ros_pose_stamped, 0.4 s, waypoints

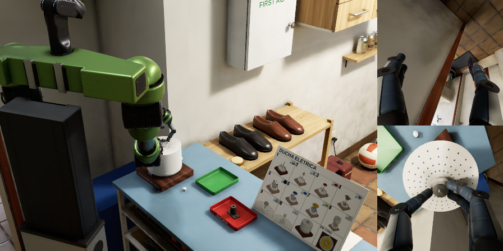R 621 -43 1064, 0 0 -100, -48 88 0, 27, tips 0 -23 144, 12 21 147, -12 21 146. L 532 686 1112, 33 34 -88, -94 6 -33, 126, tips 0 75 145, 12 -74 147, -12 -74 147. Base. Camera -994 -765 2129, 82 30 -49, 34 -94 -2
right_pose: {position: {x: 0.6205, y: -0.0429, z: 1.0644}, orientation: {x: -0.249, y: 0.968, z: 0.002, w: 0.001}}
right_gripper: {position: 0.0269}
right_thumb: {thumb_x: 0.0000, thumb_y: -0.0231, thumb_z: 0.1444}
right_index: {index_x: 0.0115, index_y: 0.0208, index_z: 0.1465}
right_middle: {middle_x: -0.0115, middle_y: 0.0211, middle_z: 0.1464}
left_pose: {position: {x: 0.5321, y: 0.6864, z: 1.1117}, orientation: {x: -0.685, y: 0.686, z: 0.004, w: 0.247}}
left_gripper: {position: 0.1261}
left_thumb: {thumb_x: 0.0000, thumb_y: 0.0752, thumb_z: 0.1454}
left_index: {index_x: 0.0115, index_y: -0.0741, index_z: 0.1465}
left_middle: {middle_x: -0.0115, middle_y: -0.0741, middle_z: 0.1465}
base: {forward: 0.0000, left: 0.0000, turn_left: 0.000}

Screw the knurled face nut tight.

right_pose: {position: {x: 0.6202, y: -0.0434, z: 1.0641}, orientation: {x: -0.690, y: 0.724, z: -0.002, w: 0.002}}
right_gripper: {position: 0.0285}
right_thumb: {thumb_x: 0.0000, thumb_y: -0.0227, thumb_z: 0.1454}
right_index: {index_x: 0.0115, index_y: 0.0181, index_z: 0.1464}
right_middle: {middle_x: -0.0115, middle_y: 0.0187, middle_z: 0.1463}
left_pose: {position: {x: 0.5322, y: 0.6863, z: 1.1115}, orientation: {x: -0.685, y: 0.686, z: 0.004, w: 0.248}}
base: {forward: -0.0001, left: 0.0006, turn_left: 0.000}
